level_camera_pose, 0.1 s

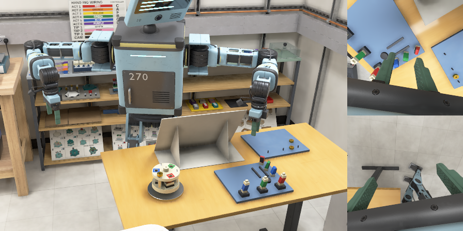R -548 849 1651, -1 100 0, -55 -1 84, 110. L 392 859 1565, 0 100 -1, 47 1 88, 36. Base. Camera 1074, 1 45 89, 100 -2 0
R363712663499600500445499584110 L598715641500600499547501588036 B500500500

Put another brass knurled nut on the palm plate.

L611716648501600499535501594036
